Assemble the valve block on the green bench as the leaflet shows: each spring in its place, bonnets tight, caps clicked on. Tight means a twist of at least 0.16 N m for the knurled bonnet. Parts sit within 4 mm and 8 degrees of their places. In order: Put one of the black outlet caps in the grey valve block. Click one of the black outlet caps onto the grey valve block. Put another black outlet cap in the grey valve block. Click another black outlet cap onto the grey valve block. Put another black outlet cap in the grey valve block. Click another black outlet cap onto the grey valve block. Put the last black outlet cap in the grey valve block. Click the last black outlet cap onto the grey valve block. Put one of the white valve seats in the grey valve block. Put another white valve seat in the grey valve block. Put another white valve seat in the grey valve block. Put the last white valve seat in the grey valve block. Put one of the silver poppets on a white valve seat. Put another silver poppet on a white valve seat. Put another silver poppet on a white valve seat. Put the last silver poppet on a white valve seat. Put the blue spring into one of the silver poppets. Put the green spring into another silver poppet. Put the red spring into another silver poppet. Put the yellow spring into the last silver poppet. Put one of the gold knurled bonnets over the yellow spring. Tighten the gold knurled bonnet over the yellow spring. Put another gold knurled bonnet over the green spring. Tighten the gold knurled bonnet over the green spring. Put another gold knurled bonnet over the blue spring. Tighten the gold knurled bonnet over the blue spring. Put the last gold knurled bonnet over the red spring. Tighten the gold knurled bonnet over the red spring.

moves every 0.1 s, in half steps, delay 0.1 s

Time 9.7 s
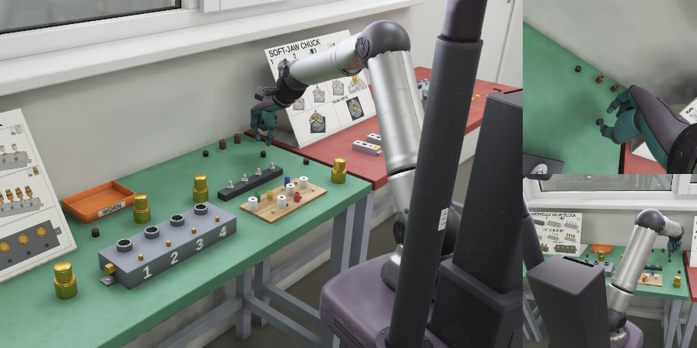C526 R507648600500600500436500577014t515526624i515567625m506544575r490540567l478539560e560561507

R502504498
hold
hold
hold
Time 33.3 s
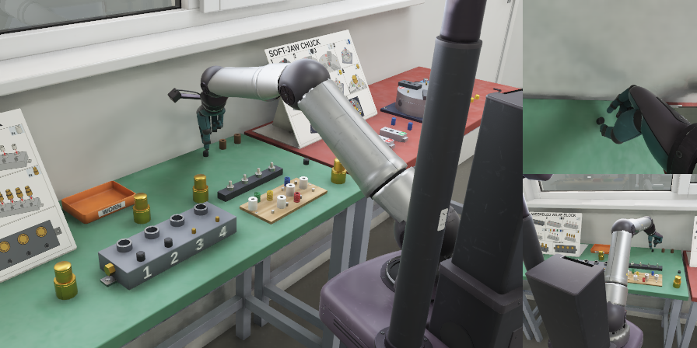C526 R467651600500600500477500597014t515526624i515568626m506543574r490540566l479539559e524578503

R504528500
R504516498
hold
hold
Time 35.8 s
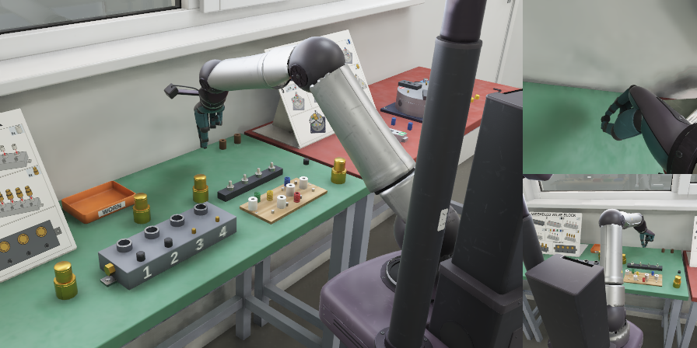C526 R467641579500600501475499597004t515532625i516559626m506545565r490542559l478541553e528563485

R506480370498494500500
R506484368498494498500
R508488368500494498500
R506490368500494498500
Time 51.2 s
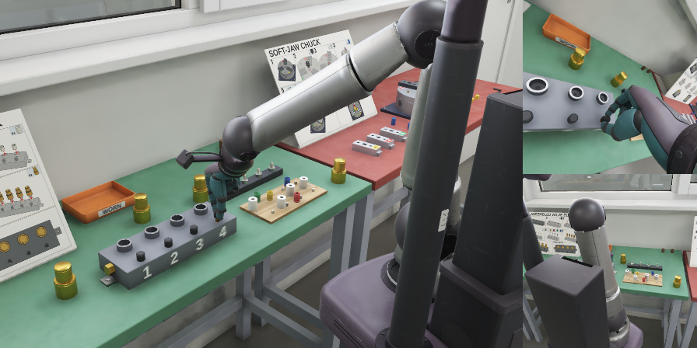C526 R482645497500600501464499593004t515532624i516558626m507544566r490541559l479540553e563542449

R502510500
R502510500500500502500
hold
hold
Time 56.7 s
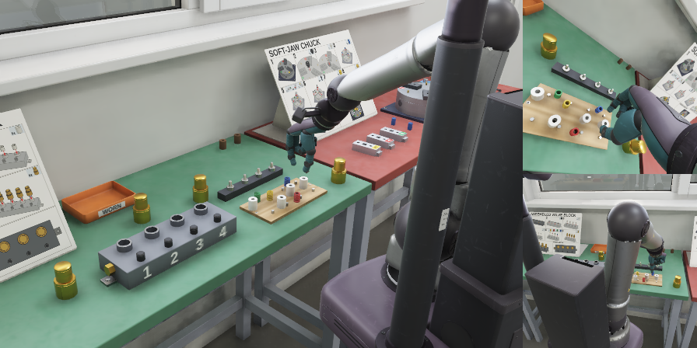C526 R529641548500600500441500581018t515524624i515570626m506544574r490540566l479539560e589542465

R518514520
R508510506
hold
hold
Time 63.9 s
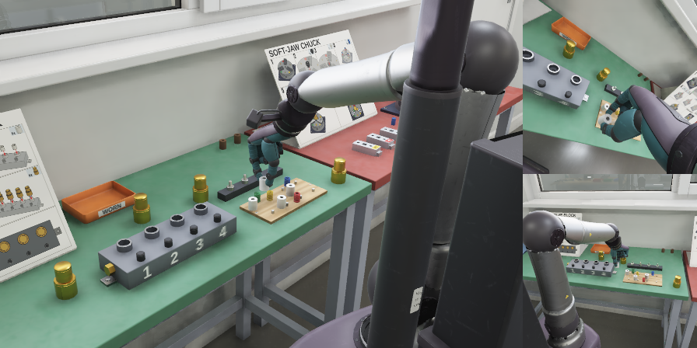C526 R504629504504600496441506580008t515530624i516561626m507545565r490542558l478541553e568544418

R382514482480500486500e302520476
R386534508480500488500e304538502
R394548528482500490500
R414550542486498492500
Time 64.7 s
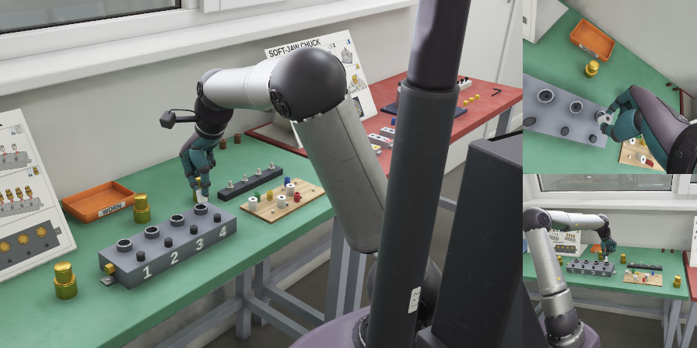C526 R472638506517596477442528577008t515530624i516561626m507545565r490542558l478541553e517554421

hold
R502504500
hold
hold
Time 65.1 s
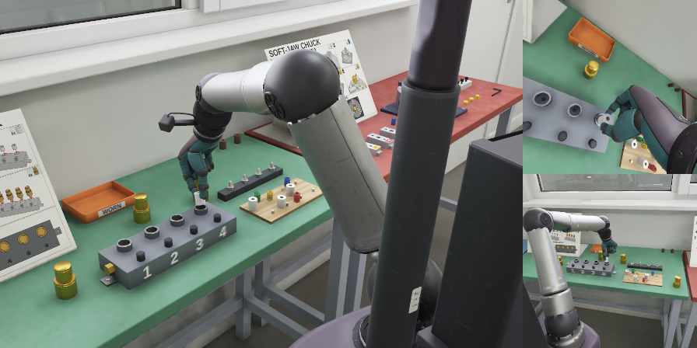C526 R471640507516596477442528577008t515530624i516561626m507545565r490542558l478541553e516555422

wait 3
R504498500
R506496500
hold
hold
R502498500
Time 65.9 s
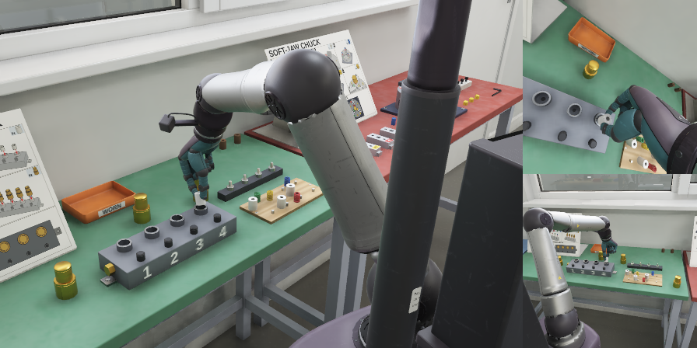C526 R471640507516596478442528577008t515530624i516561626m507545565r490542558l478541553e516554422

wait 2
R502502500500500498500
R502506500
R502508500
R500508500
R500506500
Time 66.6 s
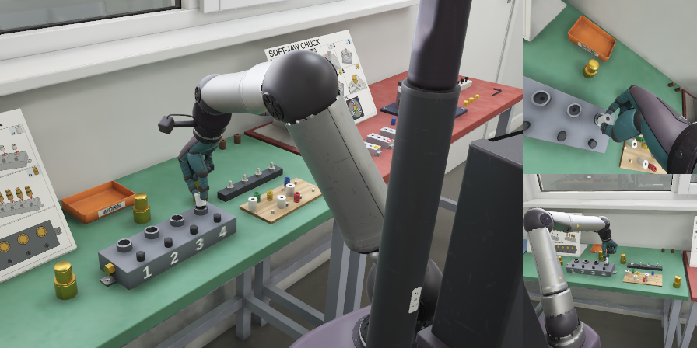C526 R471640507517596478443528577008t515530624i516561626m507545565r490542558l478541553e515555423

R500504502
R500502504
R500502504
R502502498508500506500
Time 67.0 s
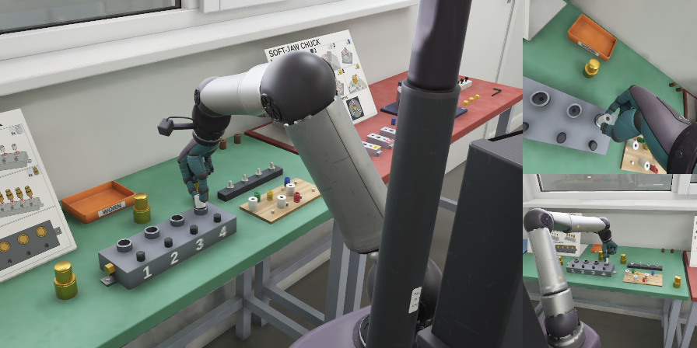C526 R471642507517596478443528577008t515530624i516561626m507545565r490542558l478541553e515555423

R506502494516500512500
R510500490522500518500
R510502490526500520500
R510504488526500520500
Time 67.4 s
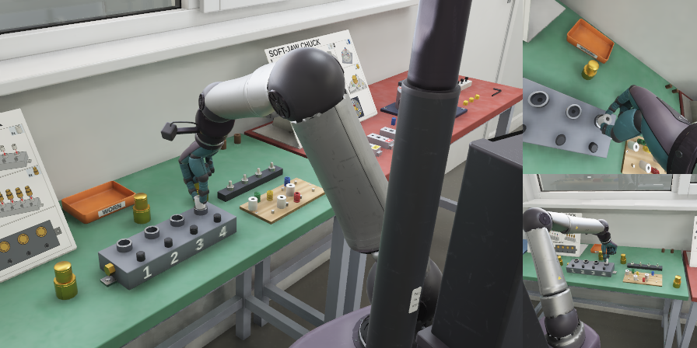C526 R471642507512598484441520579009t516529624i516560626m507545565r490542558l478541553e518553421

R510506488524500518500
R508508492516502512500
R504510496
hold
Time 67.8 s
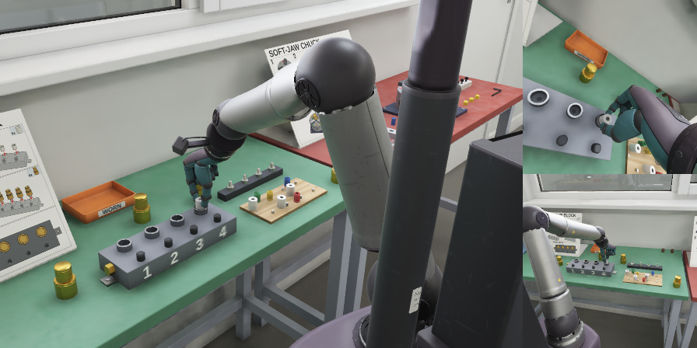C526 R472643506501600498440502580009t516529624i516560626m507545565r490542558l478541553e526549418

R502504500
hold
hold
Rt500506499i501495499
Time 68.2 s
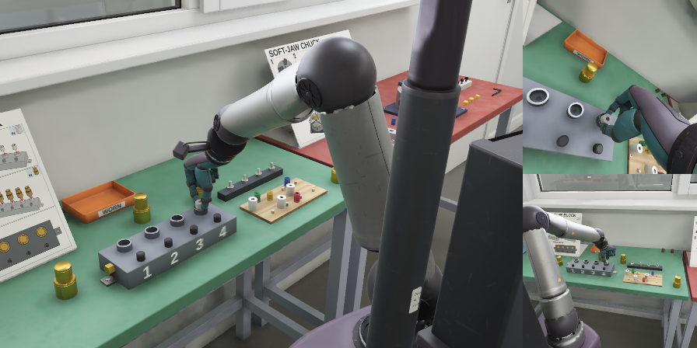C526 R472644506501600499441501581009t516529624i516560626m507545565r490542558l478541553e526549418

Rt500502500i500498500
Rt500499500i500501500
Rt500497500i499503500
Rt500495499i499505499
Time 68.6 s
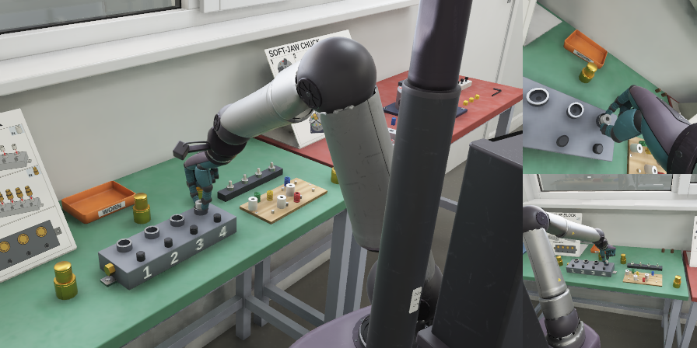C526 R472644506501600499441501581011t515528625i516561626m507545565r490542558l478541553e526549418

Rt500493499i500510499m500500502r500500502l500498502
Rt500498500i500508500m500497505l500499504
Ri500504500m500498505r500499506
R504496500m500500506l500500503
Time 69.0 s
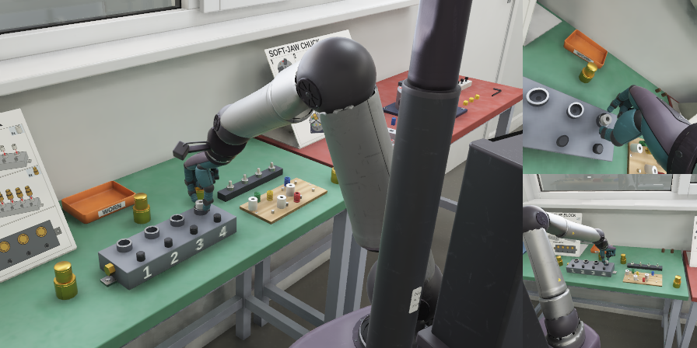C526 R472645506501600499441501581019t515522624i515571626m507543569r490541560l478540555e526549418

R504484500i500499500r500499505
R510472504m500500502r500500502l501500502e508496490
R530468516m500500502r500500502e518492498
R554474532500498500500r500500501l501500501e528490512
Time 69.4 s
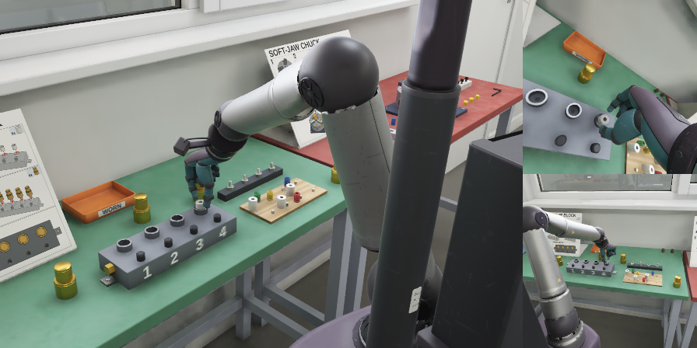C526 R473642506501600499441501581018t515524625i515570626m507543573r490540565l478540558e527549417

R582484548l500499501e536488528
R596494558502498502500e534490536
R604500562502498502500
R602508562
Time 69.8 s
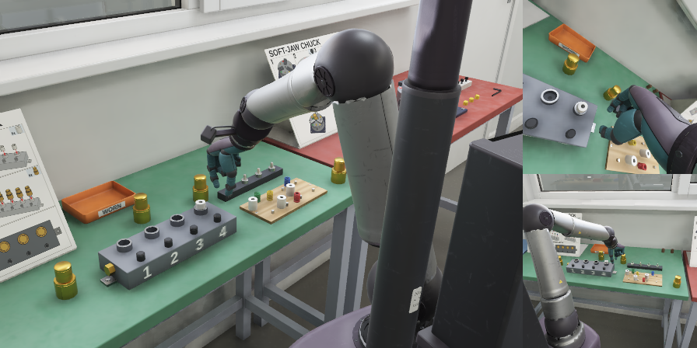C526 R486640515500600499440501580018t515524625i515570626m507543574r490540566l478539559e532547421

R586516552500498500500
R564524540
R538522522
R518516508
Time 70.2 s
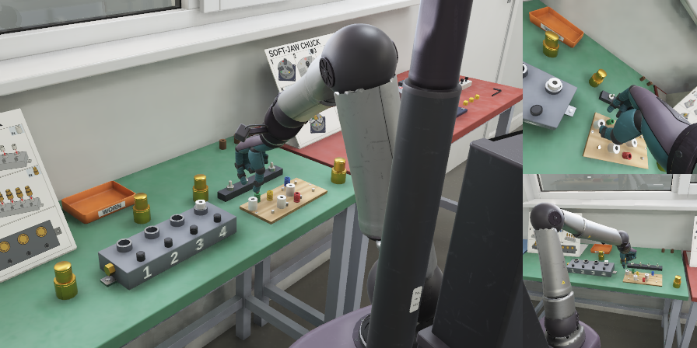C526 R499643523500600499439500579018t515524625i515570626m507543574r490540566l478539559e534547428

hold
R502504498
hold
hold
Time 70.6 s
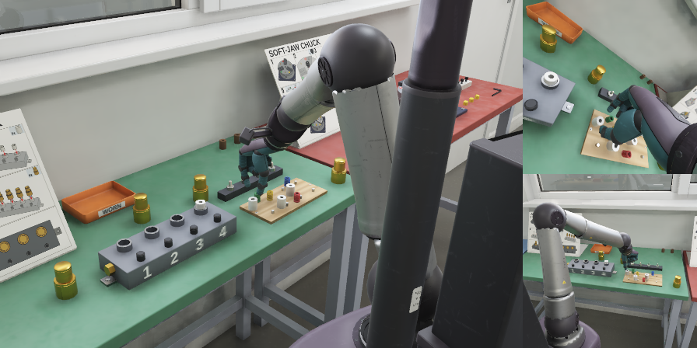C526 R500644524500600500439500579018t515524625i515570626m507543574r490540566l478539559e534548430

hold
R502508500
R502518500
R502532500
R502536498
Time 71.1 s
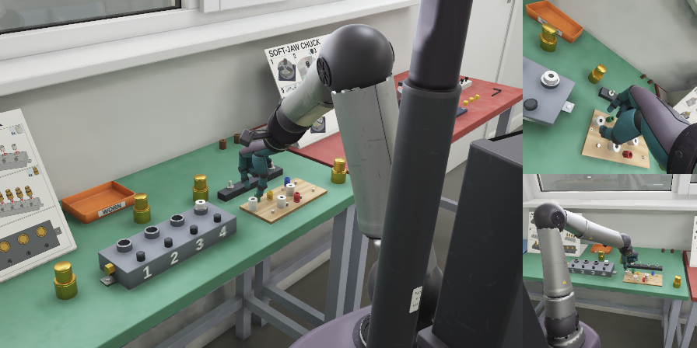C526 R500646524500600499439501579018t515524625i515570626m507543574r490540566l478539559e533548431

R502534498
R502528498
hold
R502508498
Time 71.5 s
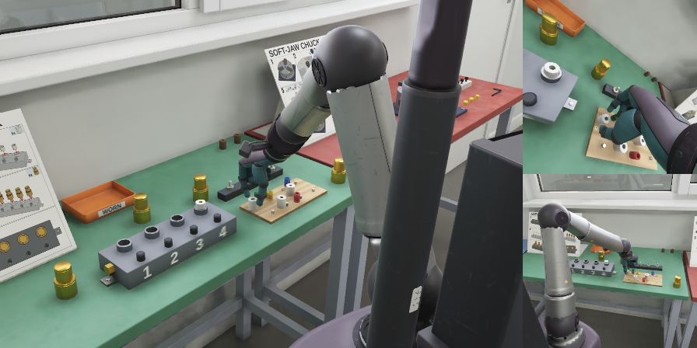C526 R500652524500600500439501579018t515524625i515570626m507543574r490540566l478539559e532549434

hold
hold
hold
Rt500505500i500494500
R502498500
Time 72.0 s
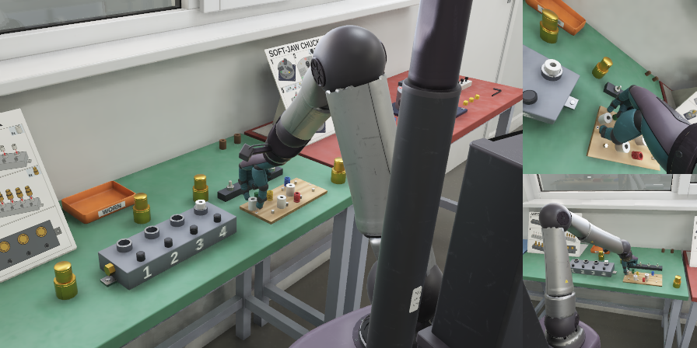C526 R500653524500600500439500579018t515524625i515570626m507543574r490540566l478539559e532549434

Rt500505500i500494500
Rt499505500i500494500
Ri500494500
Rt500501499i500498499
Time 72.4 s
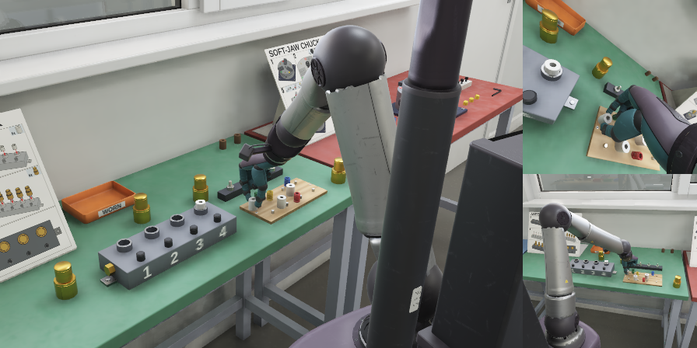C526 R500653524500600500439500579009t515529625i515563626m507544574r490540566l478539559e532549434

Rt501505498i501494498m500500499r500500499l501500499
Rt501508497i501492497m500500497r500500497l501500497
Rt501508498i501493498
R502494500m500500497r500500497l501500497
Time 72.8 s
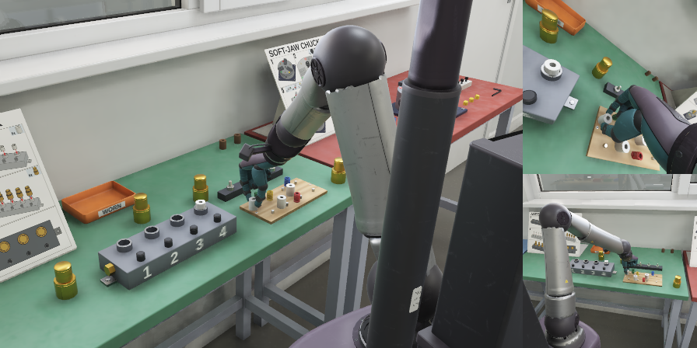C526 R500653524500600500439500579008t515530624i515561625m507544573r490540565l479539558e532549434

R502484498m500500497r500500497
R498460498m500500497r500500497l500501498
R492438492
R468422476494500496500m500500497r500501497l500501498e502492450
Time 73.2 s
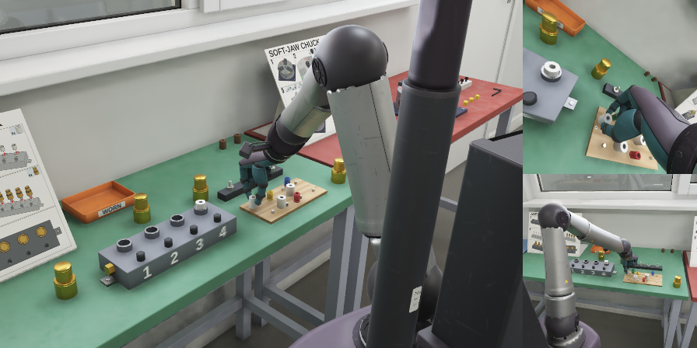C526 R500650524500600500439500579007t515530624i515561625m507544569r490540561l479539555e533549433

R442418458490500492500e492496442
R414432440484500488500m500500497l500501498e476502446
R400448430482500486500e466508454
R394468424480500484500m500501498r500501499e452514464
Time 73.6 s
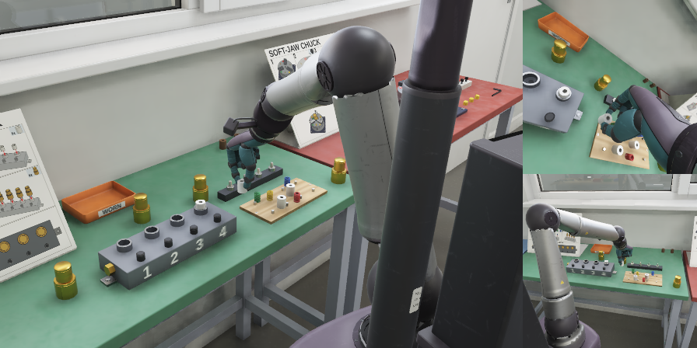C526 R492638518504600495439506579008t515530624i515561625m507544566r490541559l479541553e532548424

R390480422480500484500e444520470
R390494420482500486500e438524474
R394508424484500488500
R414524436488500492500
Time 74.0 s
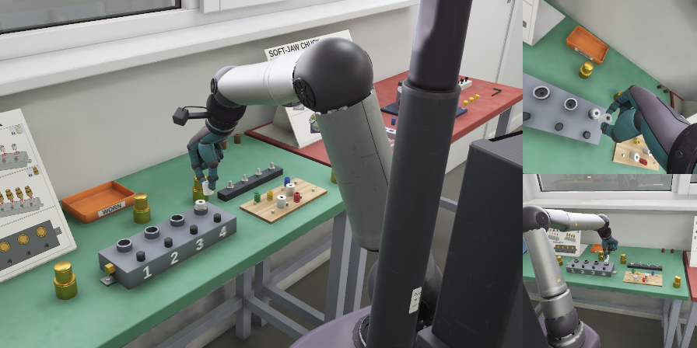C526 R473633504513598484440521578008t515530624i515561625m507545564r490542558l478541552e524550418

R438534454492500494500
R466530474
R486520486
R498508496
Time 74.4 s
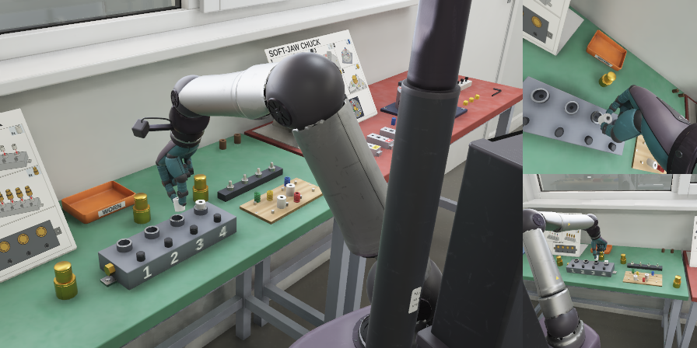C526 R461638495518596478442528576008t515530624i515561625m507545564r490542558l478541552e516554416

R502504498
hold
R502500500
hold
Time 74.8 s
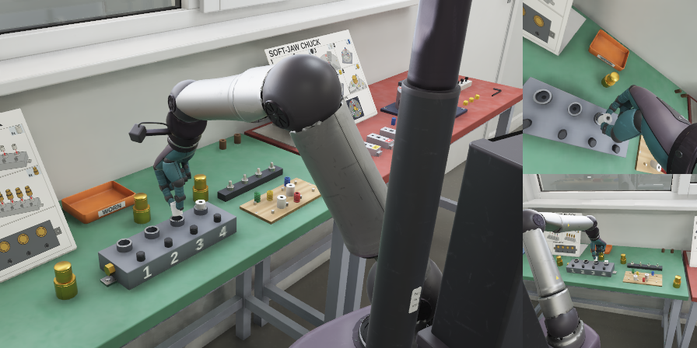C526 R460640495517596478442528576008t515530624i515561625m507545564r490542558l478541552e515555416

hold
R502502502498500502500
R504506502496500504500
R504510502
R502508500
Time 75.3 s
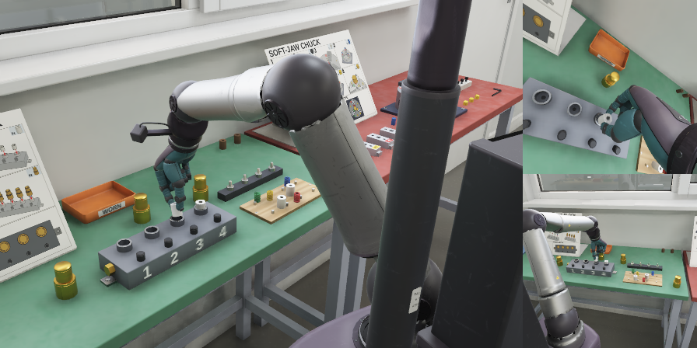C526 R460640495516596477441528576008t515530624i515561625m507545564r490542558l478541552e515555416

R500506500
R500504502
R500502504
R500502504502500500500
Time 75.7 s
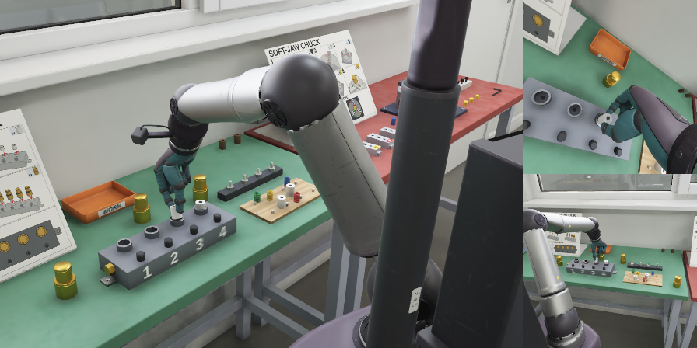C526 R460642495516596477441528576008t515530624i515561625m507545564r490542558l478541552e515555417

R502502498508500506500
R506502494516500512500
R510500490522500518500
R510500490526500520500
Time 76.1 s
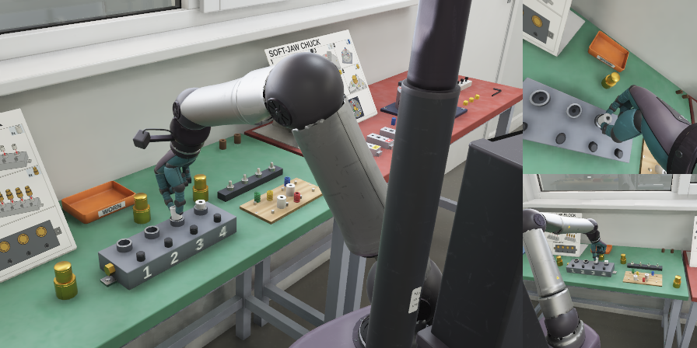C526 R460642495512598482440522577008t515530624i515561625m507545564r490542558l478541552e516554416

R510504490526500520500
R510506490524500518500
R508510492516500512500
R504510496
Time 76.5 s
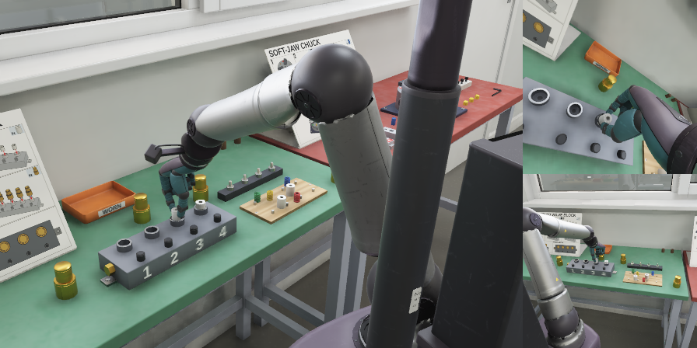C526 R461643494501600496439504579008t515530624i515561625m507545564r490542558l478541552e524550412

R502508498504500502500
hold
hold
hold
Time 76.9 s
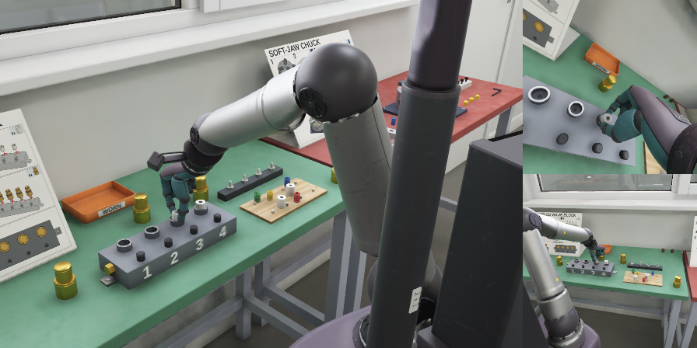C526 R461645494499600499439500579008t515530624i515561625m507545564r490542558l478541552e525550411

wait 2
Rt501503499i501496499
Rt500499500i500499500
Rt500498500i500502500
Rt500496500i500505500
Rt500494500i500509500m500500502r500500502l500500502
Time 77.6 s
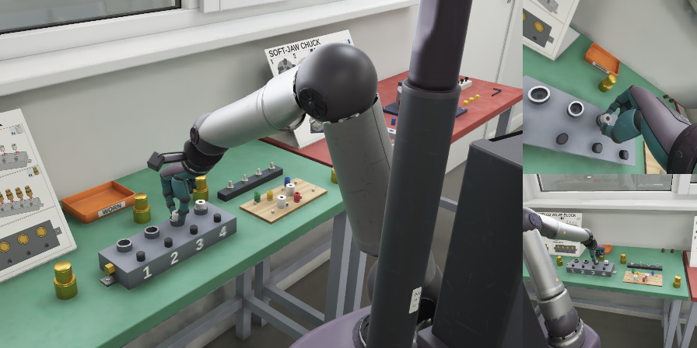C526 R461645494499600499439500579010t516528624i516562625m507545564r490542558l478541552e525550411

Rt499496500i499509500m500499505r500498503l501498503
Ri499504500m499500506r500497504l501498503
Rm499500506r500498503l500499502
R502490500i500499500m500500502r500500502l500500502
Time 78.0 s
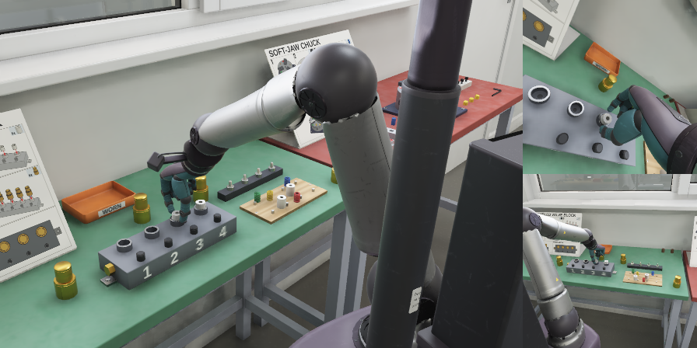C526 R461645494499600499439501579019t515523624i515571625m507544569r490539561l479539555e525550411

R504474500m500500502r500500502l500500502
R518462510500502500500m500500502r500500502
R542458522500508500500l500500502e524492494
R572464540500516500500r500501501e526490496
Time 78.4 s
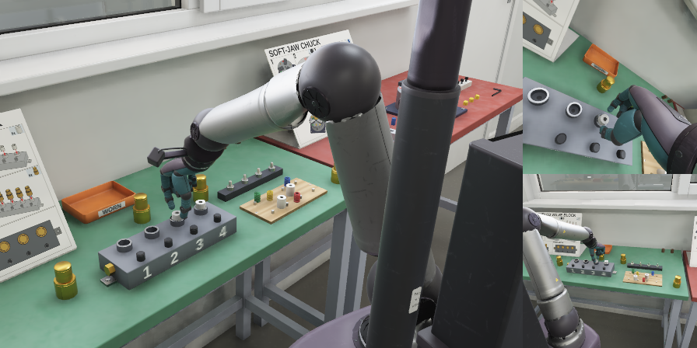C526 R462642494499600499439500579019t515523624i515571625m506544572r490539564l479539557e527549411

R594474552500526500500m500499501r500501501l500500502
R604482558500534500500r500501501
R608488560500540500500m500500501r500501501
R606494560500542498500
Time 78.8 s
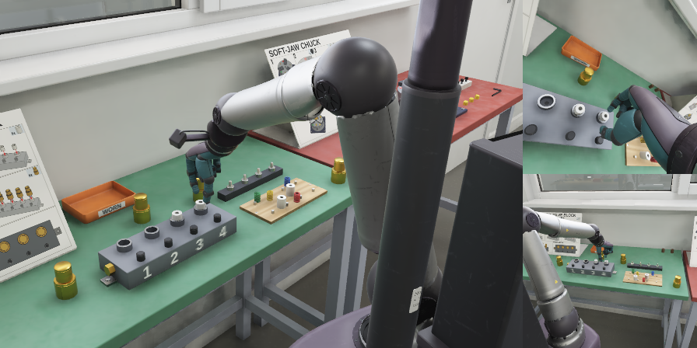C526 R475637502499600499450500586019t515523624i515570625m506543574r490540565l478539559e531548410

R604498558502544498500
R604502558502544498500
R606506560502544498500e460516510
R608510560500542498500e460516522
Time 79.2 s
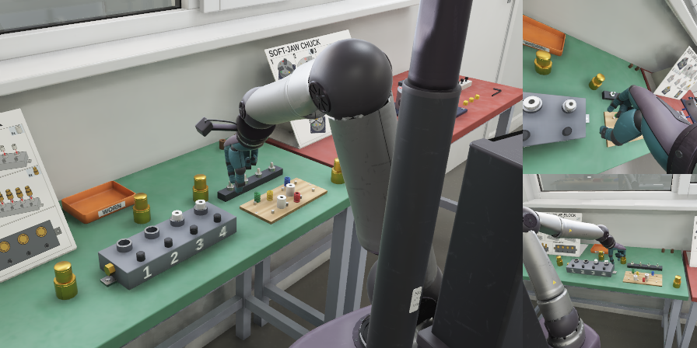C526 R493636513499600500473500596019t515523624i515570625m506544574r490540566l478539560e529548410

R610516562500538498500e462516536
R598524554500530500500e472512544
R576534542502520500500
R550536526
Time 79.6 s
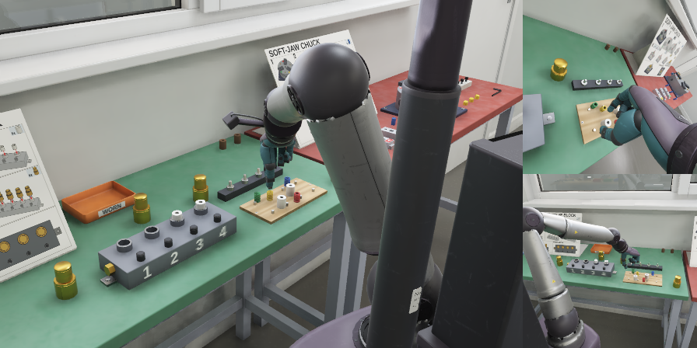C526 R511639523500600499496501600019t515523624i515570625m506544574r490540566l478539560e523551416

R526526512
R510514504
R502506500500500500500
hold
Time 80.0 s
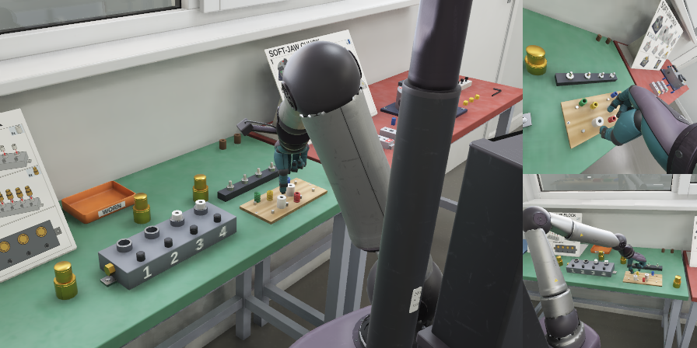C526 R517644527500600500500500600019t515523624i515570625m506544574r490540566l478539560e521551421

hold
hold
R502508498
R504520498
